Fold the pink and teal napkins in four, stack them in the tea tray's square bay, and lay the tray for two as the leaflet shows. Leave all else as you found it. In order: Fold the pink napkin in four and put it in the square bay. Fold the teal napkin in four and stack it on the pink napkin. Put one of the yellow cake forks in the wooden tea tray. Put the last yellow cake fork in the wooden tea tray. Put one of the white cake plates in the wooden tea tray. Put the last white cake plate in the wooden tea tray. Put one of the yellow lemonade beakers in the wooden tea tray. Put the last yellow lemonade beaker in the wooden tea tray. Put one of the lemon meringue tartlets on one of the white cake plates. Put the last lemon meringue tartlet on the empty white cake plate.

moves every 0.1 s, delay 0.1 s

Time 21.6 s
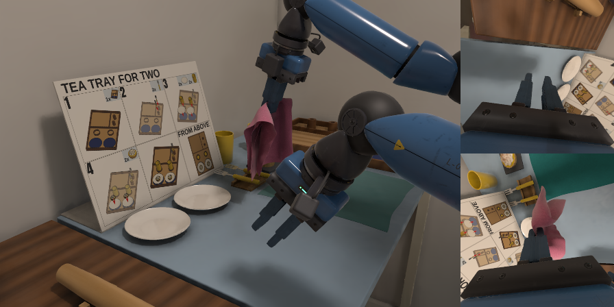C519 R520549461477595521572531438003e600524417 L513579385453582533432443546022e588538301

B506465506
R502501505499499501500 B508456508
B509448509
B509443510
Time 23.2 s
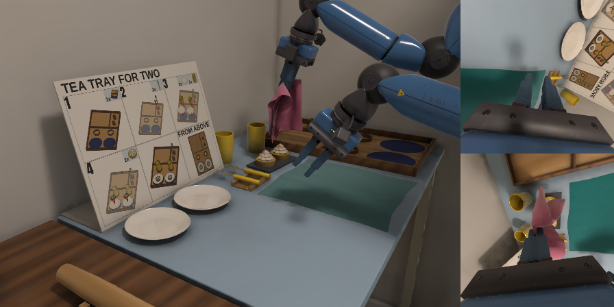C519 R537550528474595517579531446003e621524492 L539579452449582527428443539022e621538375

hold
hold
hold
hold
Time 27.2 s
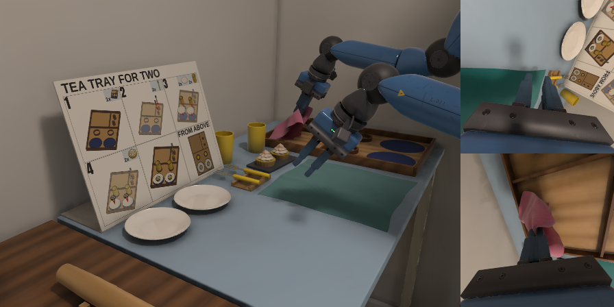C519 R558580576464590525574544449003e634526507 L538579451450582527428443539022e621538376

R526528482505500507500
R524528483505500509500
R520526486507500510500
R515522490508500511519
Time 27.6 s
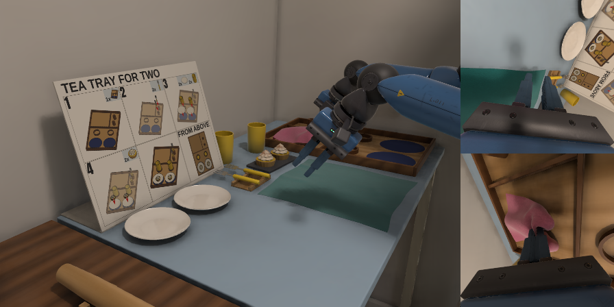C519 R569593568454583532568556453003e650535494 L538579451450582527428443539022e621538376

R508513495505500507500
hold
hold
hold
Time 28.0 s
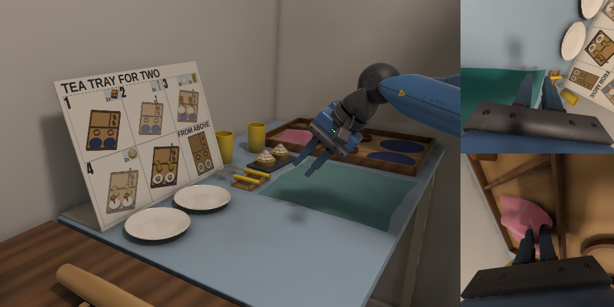C519 R572597566447576537563565456021e656537487 L539579451449582527428443539022e621538376

R500501500
hold
hold
R505484496 L510506504495502490520
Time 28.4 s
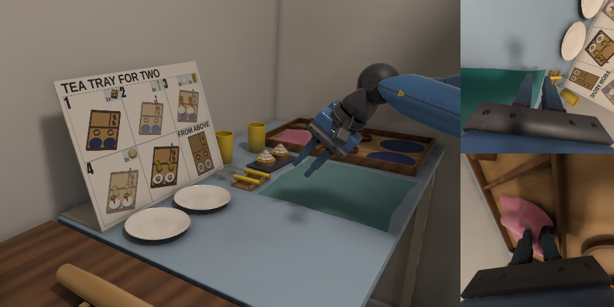C519 R572597567447577537563564456022e656537487 L538579451450582527428443539022e621538376

R510468490499500499520 L519513509489503480500
R512470475497500496500 L522513510486504476500
R511480459494500492500 L522512508485505476500
R511490448491500487500 L521510507486505477500
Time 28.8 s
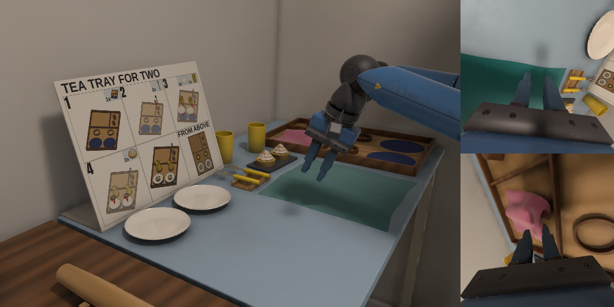C519 R576588561449579535565562455022e661537482 L545583454471594517419467548026e614538384

R511498442488500483500 L519508507487505479500
R511503440486500481500 L511504504492503487500
R511504439486500480500
R511502439486500480500 L501500500
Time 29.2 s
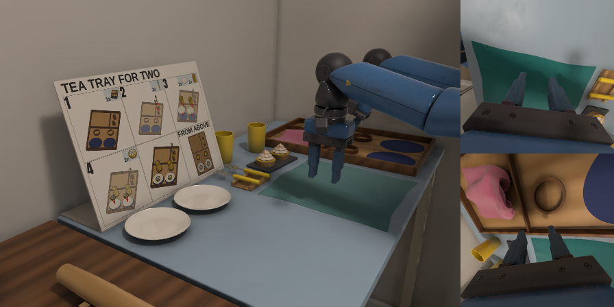C519 R581586533473594519577533446042e664538478 L552587457500600500418500557042e604535396

R511501439486500481500
R509501445489499485500
R507501455493499489500
R504501474496500494500
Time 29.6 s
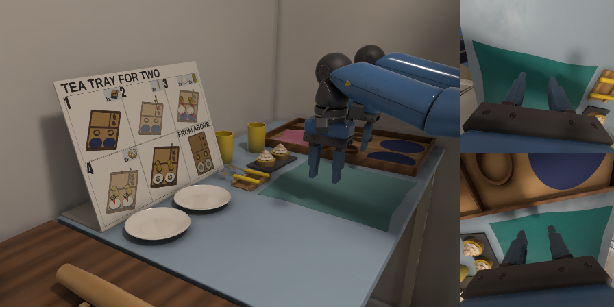C519 R585587509497600502582504443042e661538478 L553587457500600500418500557042e604535396

R502500491
hold
hold
R500515499 L500515498
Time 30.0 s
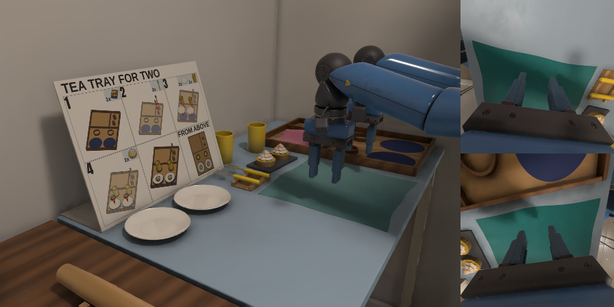C519 R586587505500600500582500443042e661538478 L552587457500600500418500557042e604535396

R500530498 L501530497
R500534499 L501534498500501499500
R500530500 L500530499
R500522500 L500522500
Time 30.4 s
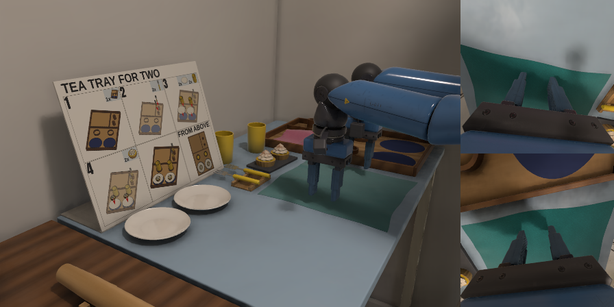C519 R586599504500600500582500443042e661538478 L553599456501600500418501557042e605535396

R501512500500500501492 L501512500500499501492
R501505500 L500505500
R501504499500499500490 L501503499500500500490
R500504500500499500490 L501503500500500499500
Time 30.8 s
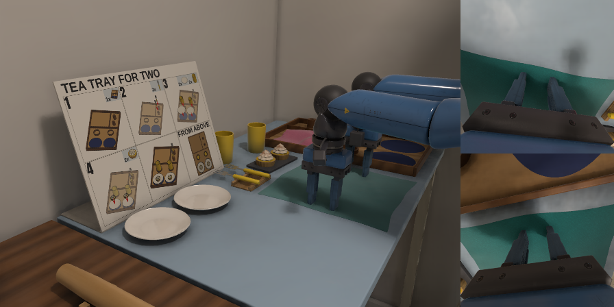C519 R586603504500600500582500443032e661538478 L553603456500600500418500557041e604535396

R499504501500499500490 L499503501500499499490
R499504501500499500490 L499503500500499500490
R499504501500499500490 L500503499500499500490
R500504500500499500492 L501503499500499500490
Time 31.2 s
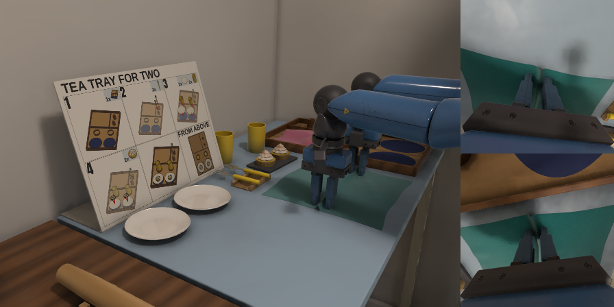C519 R586603504500600500583500444012e661538478 L553603456500600500417500556016e604535396

R500504500500499500494 L500503500500499499493
L500503500500500499494
hold
L500503499499500500495
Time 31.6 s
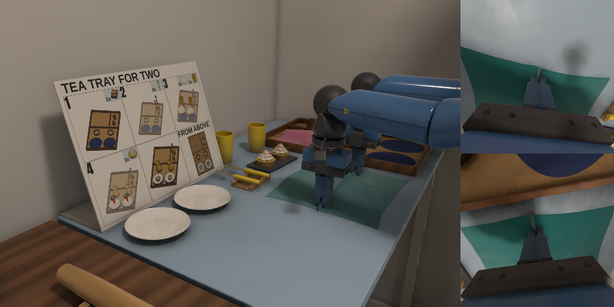C519 R586603504500600500583500445003e661538478 L553603456500600500417500555004e604535396

R501504500499500500495
hold
hold
hold
R501494500 L500494499
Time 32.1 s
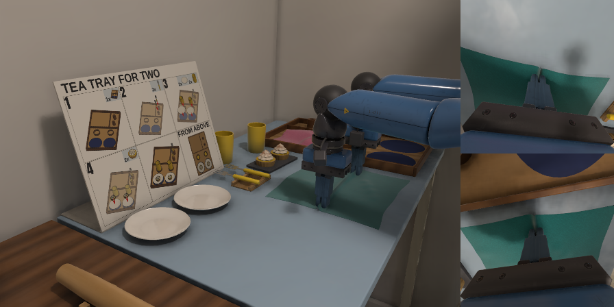C519 R586603504500600500583500445002e661538478 L553603456500600500417500555002e604535396

R500482500 L500482499
R495467499 L495467499
R490459497501500500500 L490459497500500500500
R480460495502500502500 L479459494502500502500
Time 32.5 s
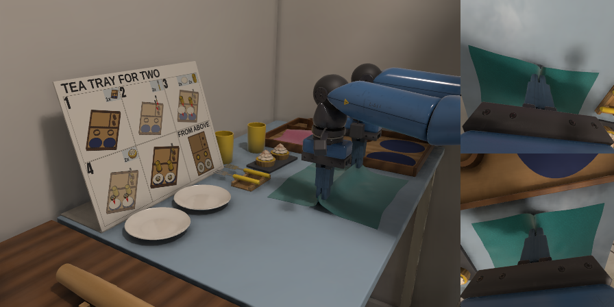C519 R586598504500600499583500445002e661538478 L552598456500600500417500555002e604535396

R469464493503501504500 L469464492503501505500
R461471491504501506500 L461472491504501506500
R457476490505501507500 L457477490504500507500
R456479489505501507500 L455479490504500507500
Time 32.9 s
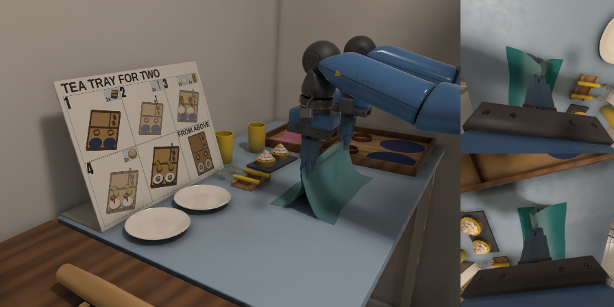C519 R575581501495600503583506444002e652537480 L542581453495600504417494556002e600534396

R456479489504500507500 L455480489504501507500
R456480489504500507500 L456480489504501507500
R457481490504501507500 L457480489504500507500
R463483491504501506500 L463483491504500507500
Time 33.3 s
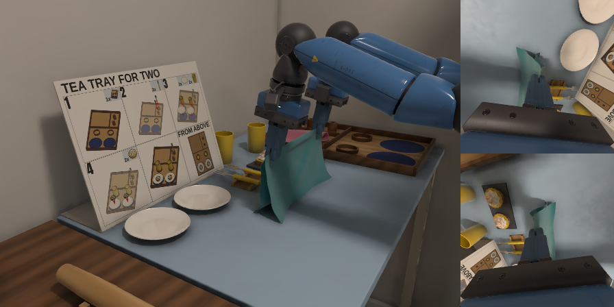C519 R553570496484598511581519445002e639534480 L520570448485598511419481556002e592532398

R471486493503500505500 L471487493503500505500
R485492496 L484492496502500503500
R496497499
hold
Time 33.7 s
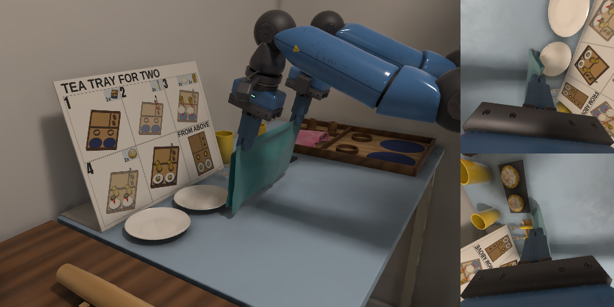C519 R541565493478596515579527445002e630530479 L507565445478596515421474555002e586530398

hold
hold
hold
hold
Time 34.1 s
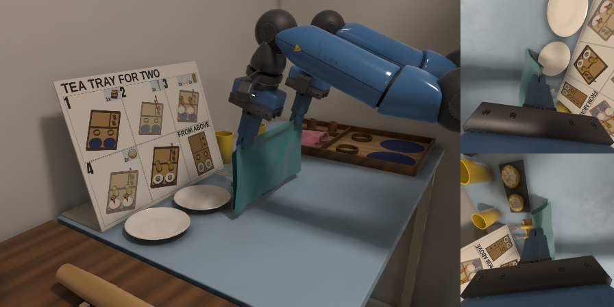C519 R541564493478596515579527445002e630530479 L507565445478596516421473555002e587530398

R507511496502500502500 L507511495501500502500
R514523491503500504500 L514522489502500504500
R521527486504500506500 L520526485503500506500
R525526483504500506500 L524526483504500506500
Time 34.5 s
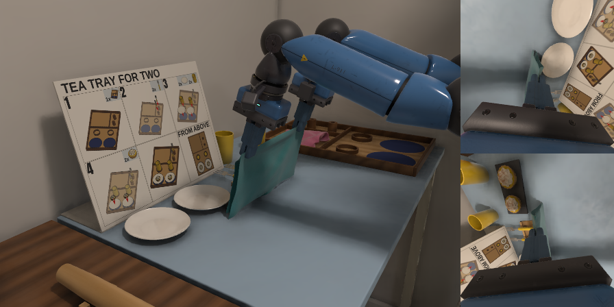C519 R543570491475595517578530446002e636533478 L510570443475595517422470554002e592533395

R526526483504500506500 L526527482504500506500
R525527483504500506500 L525527482504500506500
R525528483504500505500 L524528483504500506500
R525528484504500505500 L524528483504500506500
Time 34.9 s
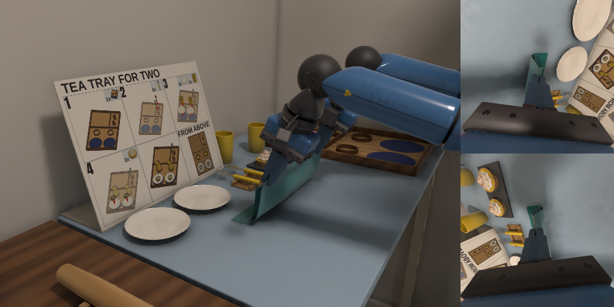C519 R554581484467591523575541448002e653537475 L521581435467592523425460552002e610537384

R524527484504500506500 L525527483504500506500
R524527484504500507500 L524527483504500507500
R520525487505500508500 L519524486505500508500
R514521491505500507520 L514520490505500507520
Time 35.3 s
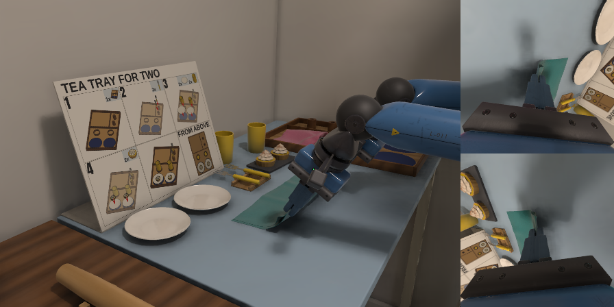C519 R565594477459586529571550451002e667538476 L531594428459587529429450550002e627537376

R508513495503500504500 L507512495503500504500
L501504498
hold
hold
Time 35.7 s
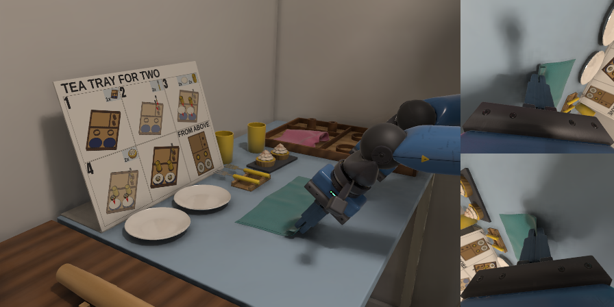C519 R569599474453582533567558453011e672538478 L535599425453582533433443547002e633536373

hold
hold
hold
hold
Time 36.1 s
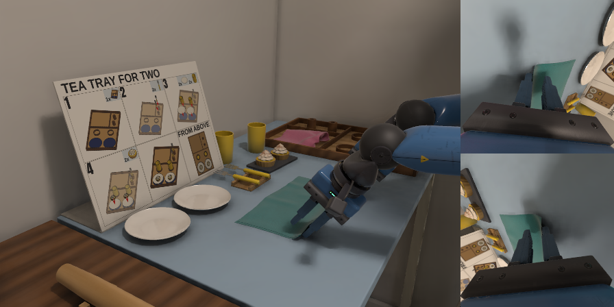C519 R568599474453582533567557453022e672538478 L535599425453582533433443547022e633536373

R504480497 L503489499
R507462493500502500540 L505479497
R498467491497511497540 L507475495
R486481490494521493540 L507478495
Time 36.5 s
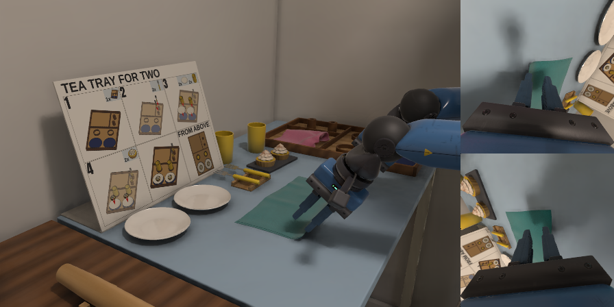C519 R570591473453582533567557452022e673537479 L536595425453582533433443547022e635536372

R480490491492528492540 L503487497
R481495492491531492540
R482498492490531493535
R483497492489531495500
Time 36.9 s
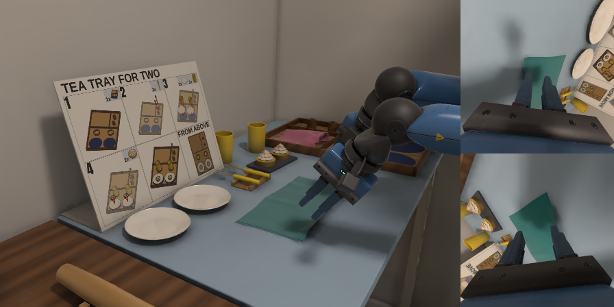C519 R563586469476590537548544424058e653537472 L538589423453582533433443547022e638535371

R484497492488531496500
R484497491487531497500
R482497491487531499500
R480498490488531501500
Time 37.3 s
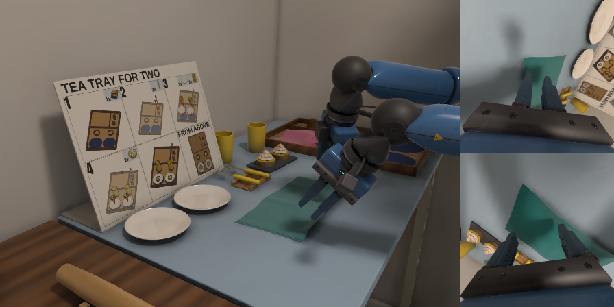C519 R556585465498596526508527404078e635532468 L538589423453582533433443547022e637535371

R479498490488531502500
R479497490488530504500
R476497490490527505500
R475497490492522504500
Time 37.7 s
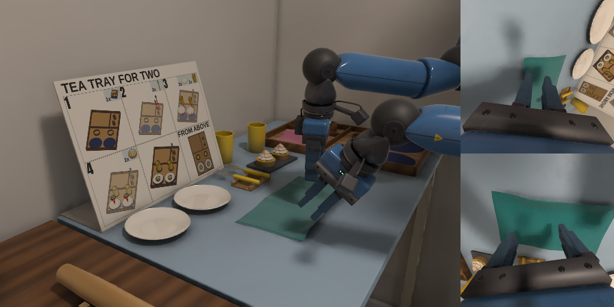C519 R546584461503600508462508408078e624527469 L538589423453582533433443547022e638535371

R484498494495513502500
R494499498
hold
hold
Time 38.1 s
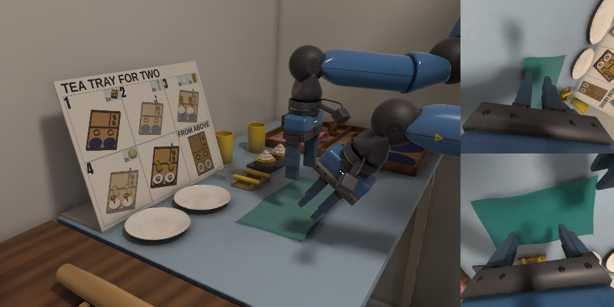C519 R539583458501600500443500418078e618524469 L538589423453582533433443547022e638535371

hold
hold
R501500500
hold
R501499500
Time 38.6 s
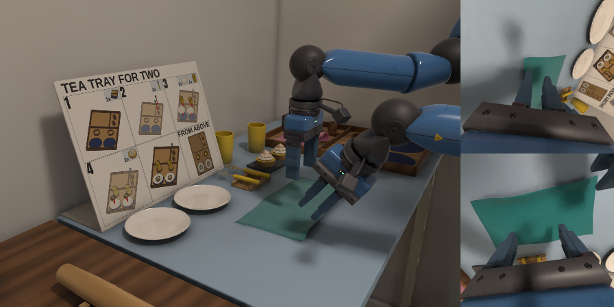C519 R540583458500600500443500418078e619524469 L538589423453582533433443547022e638535371

hold
hold
R500500500
R500511500
R500529501
